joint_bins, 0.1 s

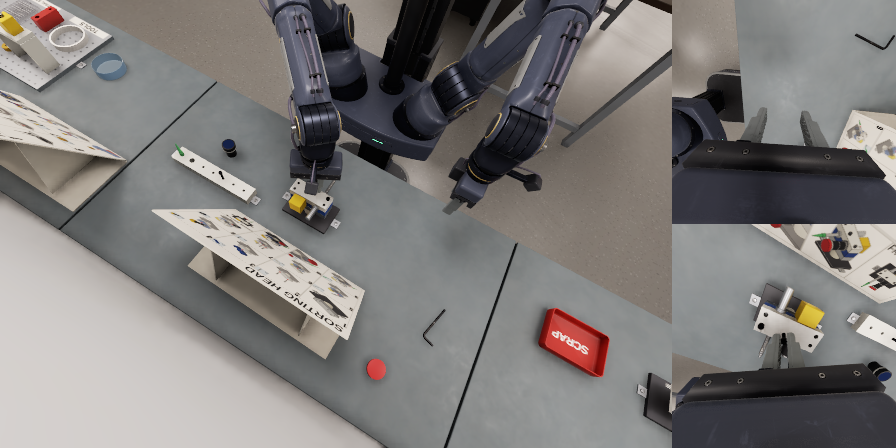R joints -21 48 17 73 -30 75 -165, 509 19 984, 0 0 -100, 50 -87 0, 8. L joints -28 8 -37 97 -16 74 86, 403 319 1057, 0 0 -100, 100 0 0, 48. Torso joints 494. Base. Camera 838 204 1648, -37 -13 -92, -50 86 9

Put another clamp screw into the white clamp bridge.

128 128 128 129 128 127 128 0 128 128 128 128 128 128 128 110 128 128 128 128
